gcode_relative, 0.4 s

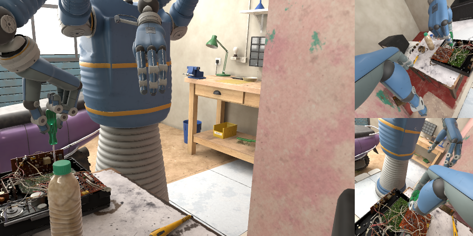R 503 -573 232, -20 1 -98, -25 97 6, 6, tips 26 54 197, 30 99 199, 11 71 102, -18 61 94. L 483 -236 318, 0 0 -100, -86 50 0, 154, tips 26 17 196, 37 -167 198, 7 -168 200, -22 -169 194. Camera 1344 -842 464, -72 64 -25, 66 75 2

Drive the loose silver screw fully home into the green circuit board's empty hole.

T1 G91 G1 X1.0 Y0.0 Z0.2 A0.0 B-0.1 C-47.3 S0.3
T2 G91 G1 X-0.2 Y-0.5 Z0.0
